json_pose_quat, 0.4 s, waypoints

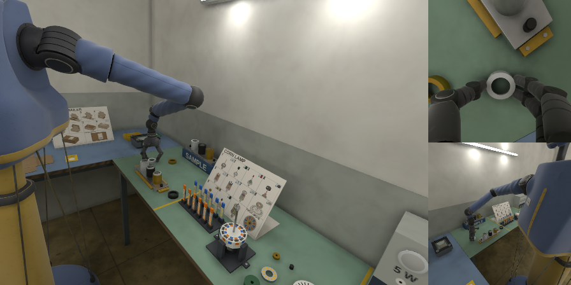R 597 -469 23, 0 -1 -100, 11 99 -1, 50, tips 0 -36 176, 15 36 177, -15 36 177. Base. Camera -833 -720 730, 93 -12 -36, -9 -99 10
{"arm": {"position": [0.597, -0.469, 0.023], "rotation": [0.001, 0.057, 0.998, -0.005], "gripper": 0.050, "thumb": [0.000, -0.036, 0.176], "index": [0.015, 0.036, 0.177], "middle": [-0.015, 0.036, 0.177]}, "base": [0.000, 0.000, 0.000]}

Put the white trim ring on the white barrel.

{"arm": {"position": [0.594, -0.468, 0.034], "gripper": 0.035, "thumb": [0.000, -0.017, 0.171], "index": [0.015, 0.020, 0.174], "middle": [-0.015, 0.020, 0.174]}, "base": [0.000, 0.000, 0.001]}
